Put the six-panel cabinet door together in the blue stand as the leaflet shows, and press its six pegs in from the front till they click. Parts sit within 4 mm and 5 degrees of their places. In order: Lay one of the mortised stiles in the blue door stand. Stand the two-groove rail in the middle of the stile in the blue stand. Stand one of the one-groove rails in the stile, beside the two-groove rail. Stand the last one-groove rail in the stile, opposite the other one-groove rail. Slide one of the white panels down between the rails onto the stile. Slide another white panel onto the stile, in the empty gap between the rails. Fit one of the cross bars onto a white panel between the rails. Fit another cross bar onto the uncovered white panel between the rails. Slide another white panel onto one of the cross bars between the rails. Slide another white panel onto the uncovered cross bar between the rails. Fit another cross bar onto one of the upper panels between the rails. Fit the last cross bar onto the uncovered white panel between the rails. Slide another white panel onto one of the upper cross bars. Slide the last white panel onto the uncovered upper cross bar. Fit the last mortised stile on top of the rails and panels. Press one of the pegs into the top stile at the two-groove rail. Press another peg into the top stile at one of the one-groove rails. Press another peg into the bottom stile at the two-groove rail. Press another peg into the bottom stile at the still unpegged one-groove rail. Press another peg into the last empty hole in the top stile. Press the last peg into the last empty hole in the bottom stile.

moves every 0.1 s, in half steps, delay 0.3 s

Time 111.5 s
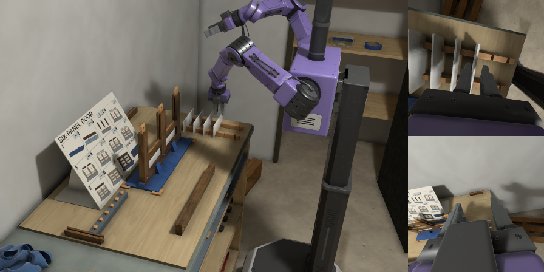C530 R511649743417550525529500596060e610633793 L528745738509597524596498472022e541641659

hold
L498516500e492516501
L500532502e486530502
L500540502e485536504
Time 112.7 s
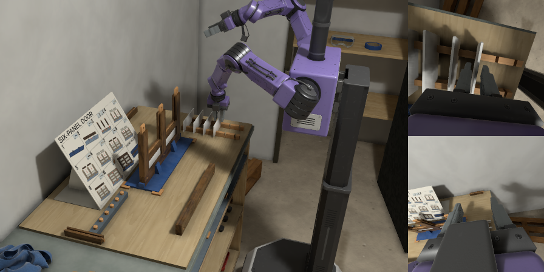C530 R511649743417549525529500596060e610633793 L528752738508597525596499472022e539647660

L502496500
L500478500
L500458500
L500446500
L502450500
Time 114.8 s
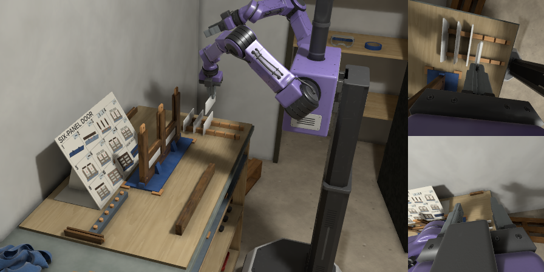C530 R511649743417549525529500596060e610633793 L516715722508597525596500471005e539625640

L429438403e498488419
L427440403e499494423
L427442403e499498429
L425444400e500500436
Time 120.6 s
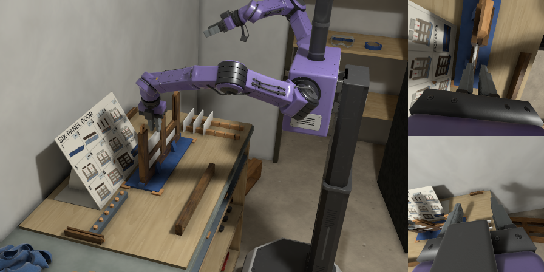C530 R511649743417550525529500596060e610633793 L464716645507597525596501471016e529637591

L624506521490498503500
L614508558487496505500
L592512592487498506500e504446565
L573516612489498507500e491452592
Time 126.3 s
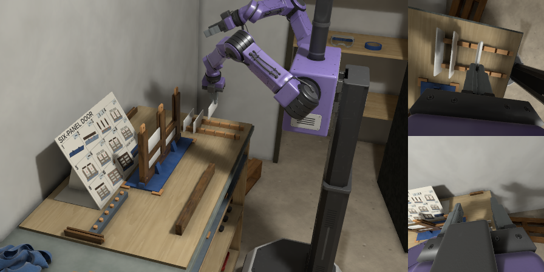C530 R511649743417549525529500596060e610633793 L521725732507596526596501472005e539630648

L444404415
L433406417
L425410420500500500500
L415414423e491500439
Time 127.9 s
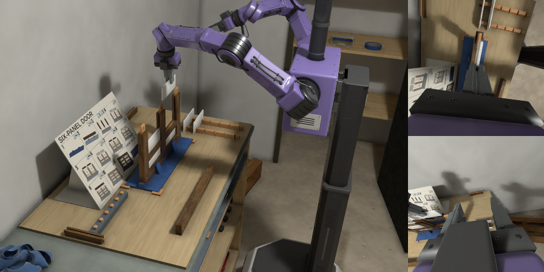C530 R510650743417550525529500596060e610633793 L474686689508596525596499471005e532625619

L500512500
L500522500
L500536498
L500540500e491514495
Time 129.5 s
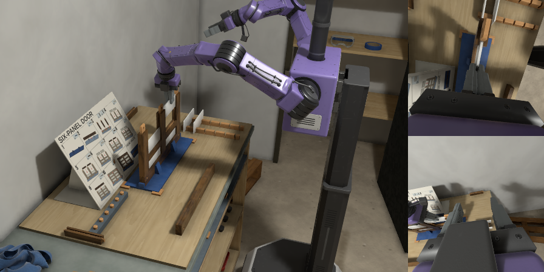C530 R511649743417549525529500596060e610633793 L474710689508596525596499471005e528633619

L500530500
L502526500
L500516500
hold
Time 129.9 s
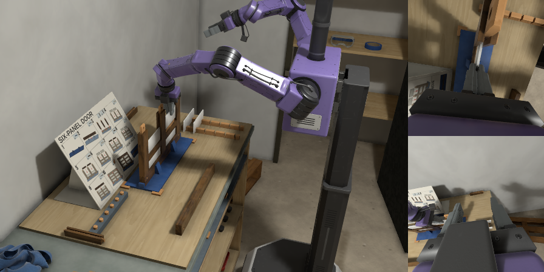C530 R511649743417549525529500596060e610632793 L474721689508596525596500471005e525637620

hold
L500502498500500500511
hold
hold
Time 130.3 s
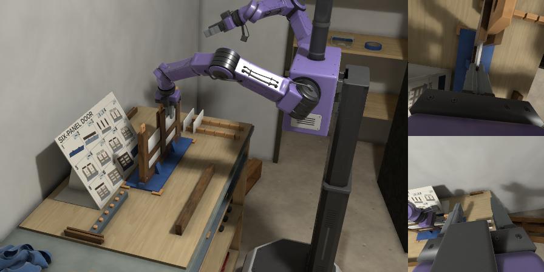C530 R511649743417549525529500596060e610632793 L474725689508596525596500471005e525639620

hold
L502496500
L502478500
L502456500
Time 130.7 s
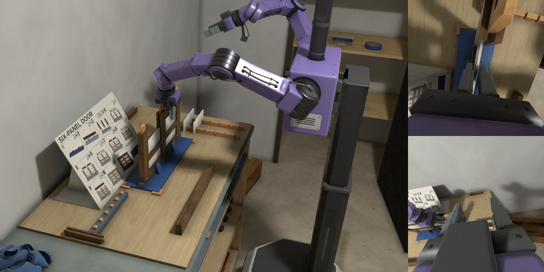C530 R511649743417549525529500596060e610632793 L474725688508596525596500471016e525639620

L512442497
L529444491
L555462482
L576480475e530452453
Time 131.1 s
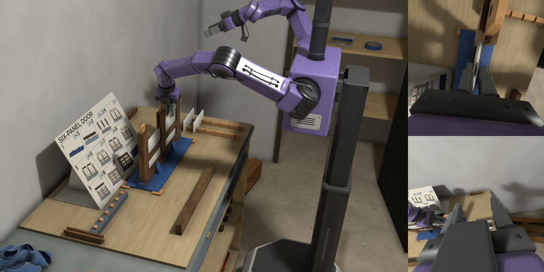C530 R511649743417549525529500596060e610632793 L474720688507596525596500471016e525637620

L594494469e535452448
L601500468e537454448
L590500473
L569500480
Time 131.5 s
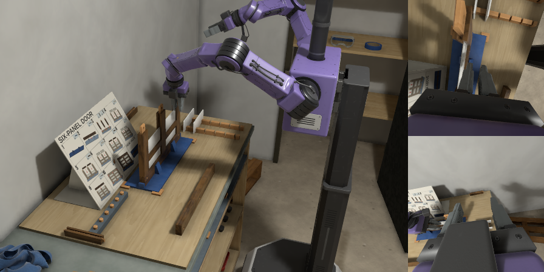C530 R511649743417549525529500596060e610633793 L485714685507596525596500472016e530628614

L538500488
hold
L502502500
hold
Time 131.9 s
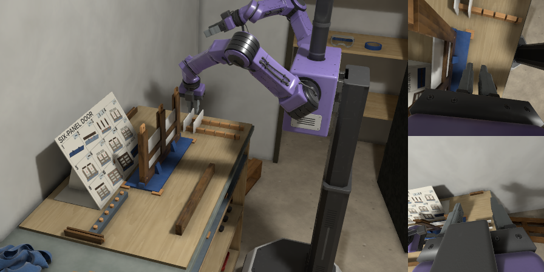C530 R511649743417549525529500596060e610633793 L500714681507596525596501472016e537621606

hold
hold
B500500504
B500500511
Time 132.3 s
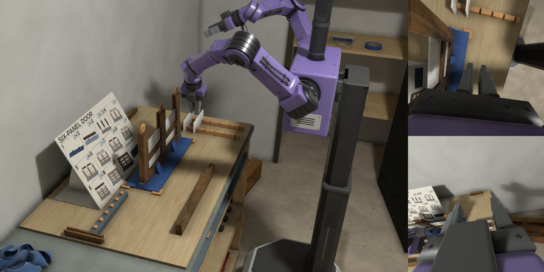C530 R511649743417549525529500596060e610633793 L500714681508596525596500471016e537620606

B499500520
L498500496 B499500528
B499500536
R500498496 B499500544
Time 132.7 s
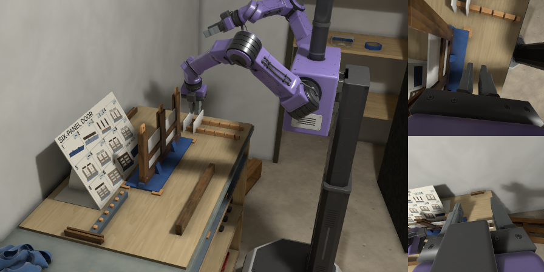C530 R510649741416549524527501596060e609633793 L500714679507597525596500473016e538620605

B499500552
R498500498 B499500558
L500500498 B498500564
B498500569
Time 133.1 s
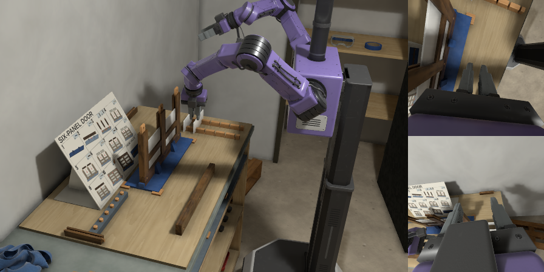C530 R503649728414549514517500599060e597633790 L500714664504596526599500484016e545620596

R502498496 B498500574
L502498498 B498500579
B498500582
B498500585
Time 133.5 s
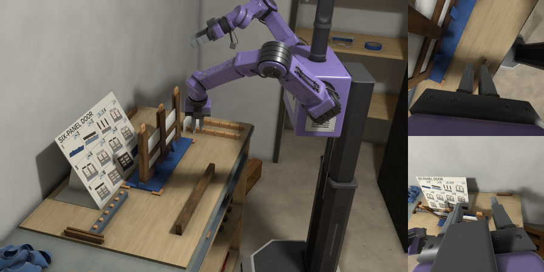C530 R494649704413549498498500600060e576632783 L504714641500596526600500502016e560620583

R500500500500498500500 B498500587
B498500589
B498500589
B497500588
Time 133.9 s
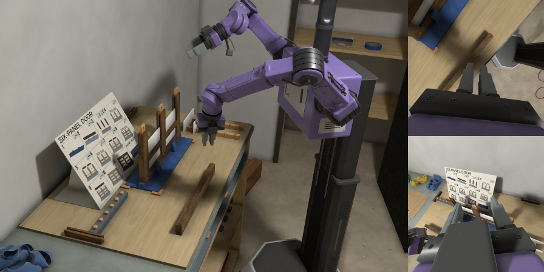C530 R490649672416549478475500597060e552632768 L514714613493596525597500526016e582620570

B497500587
B498500585
B498500582
L500500500 B498500578
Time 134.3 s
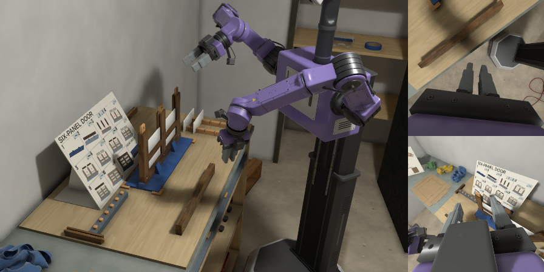C530 R494649638424550457451500587060e530633747 L532714587487596523587500549016e608620562

B498500574
B498500569
B498500563
B499500556
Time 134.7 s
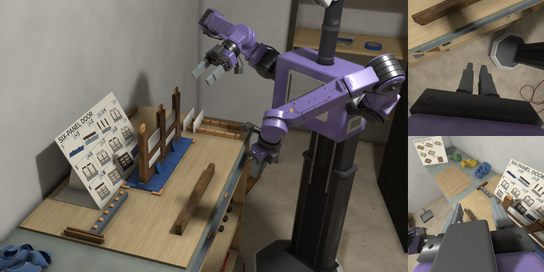C530 R506649608436550441432500573060e515633723 L554714568482596520574500568016e634620561

B499500549
R498500502 L498500502 B499500542
B499500535
R500500504500502500500 L498500502 B499500527
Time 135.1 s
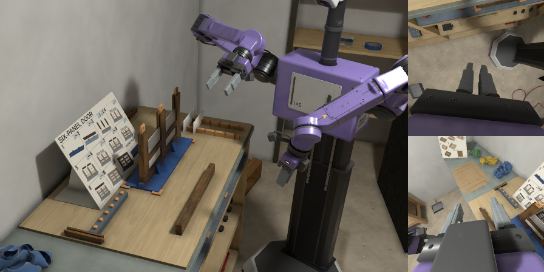C530 R519649588447549431420500561060e507633701 L574714557479596516561500580016e655620564

B499500518
L498500502 B500500510
R498500502
R496500502
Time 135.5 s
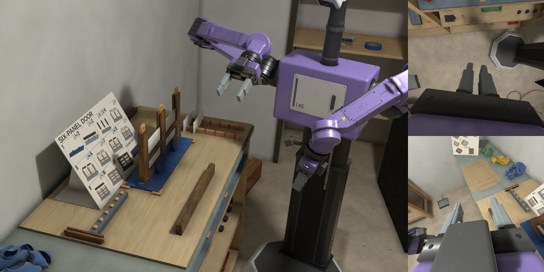C530 R527649579454550426415500553060e505633689 L584714552478596514553500585016e665620568

hold
hold
hold
hold
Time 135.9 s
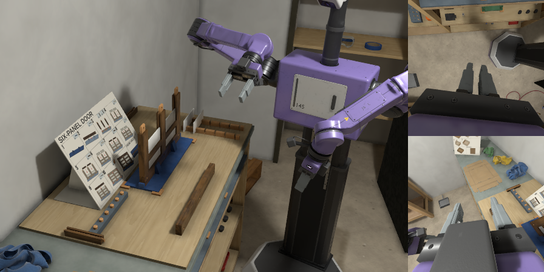C530 R527649578454550426415500553060e505632686 L585714552478596514552500585016e667620569

hold
hold
R499506528502500498500
R499512558505498493500
R491522594510492481500
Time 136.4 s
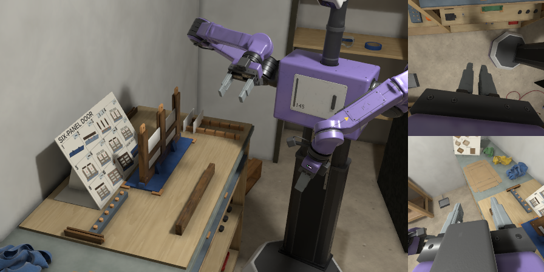C530 R527649578454550426415500553060e505632687 L585714552478596514552500585016e667620569

R482530613516486466500
R476536612518478448500
R474536598516474433479
R470522579507472426500
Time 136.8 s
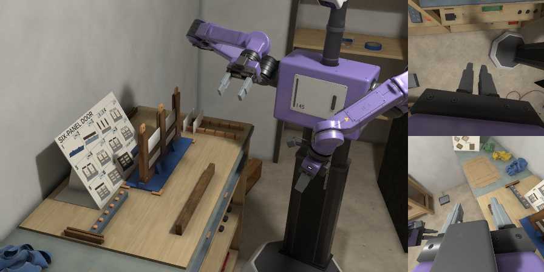C530 R527651586458554427414503551060e503637695 L585714552478596514552500585016e667620569

R466508568493474423500
R454490561479480423500
R441480557465488423500
R419470553456502428500
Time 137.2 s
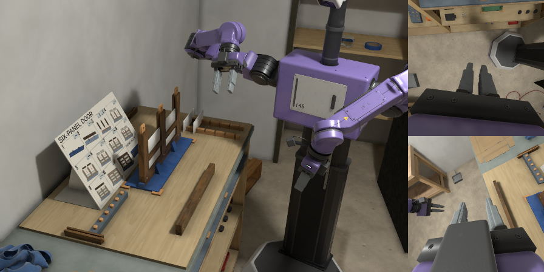C530 R522657605492569428413531539039e501657714 L585714552478596514552500585016e667620569

R401466550450516433500
R385466549448528443500
R375472549447538451500
R369480551453548458500
